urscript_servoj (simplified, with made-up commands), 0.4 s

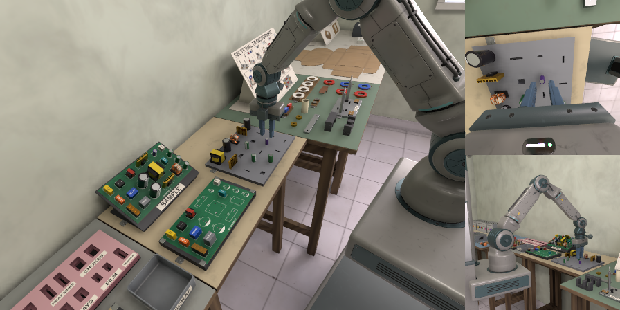R joints -9 37 -14 102 13 42 66, 575 -14 865, 0 0 -100, -98 -22 0, 25. Torso joints 492. Base. Camera 99 608 1398, 57 -53 -63, -73 -68 -9
servoj([-0.1623, 0.6477, -0.2522, 1.7880, 0.2230, 0.7328, 1.1462])
rq_move(198)
set_torso([0.492])
set_base([0.000, 0.000, 0.0000])

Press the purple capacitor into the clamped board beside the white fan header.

servoj([-0.1548, 0.6835, -0.2418, 1.7930, 0.2349, 0.6920, 1.1375])
set_base([0.000, 0.000, -0.0001])
